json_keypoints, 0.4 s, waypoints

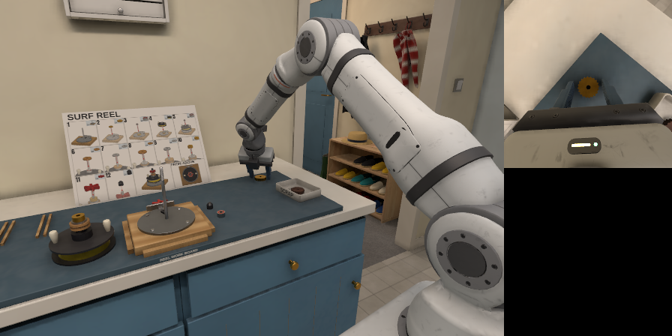R 769 -138 32, 33 -38 -87, -76 -65 0, 53. Camera -42 404 381, 80 -50 -31, -53 -85 -1
{"arm": {"points": [730.1, -93.1, 136.1, 797.0, -114.4, 32.2, 742.0, -162.1, 32.1]}}

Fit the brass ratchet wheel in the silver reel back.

{"arm": {"points": [729.5, -93.8, 135.9, 781.9, -127.6, 32.0, 756.3, -150.0, 32.0]}}
